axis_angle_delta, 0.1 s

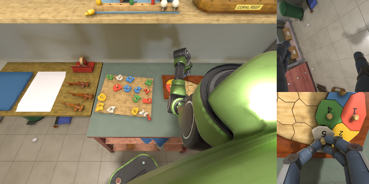R 460 -654 72, 0 5 -100, 42 90 5, 3, tips 0 -11 146, 12 12 148, -12 7 146. L 188 525 3, 59 14 -79, -72 -36 -60, 126, tips 0 75 145, 12 -74 147, -12 -74 147. Base. Head -32 56. Camera 92 -39 819, 47 -30 -83, -53 -85 0

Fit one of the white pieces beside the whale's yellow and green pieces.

right position: 0.1 -0.2 -1.1; rotation: -0.26 -0.59 0.76 0.8; gripper: 0.0; thumb: 0.0 0.3 -0.1; index: 0.0 -0.5 -0.2; middle: 0.0 0.0 0.0
left position: 0.0 0.0 0.0; rotation: -0.65 0.76 0.00 0.1
base: 0.0 0.0 0.0
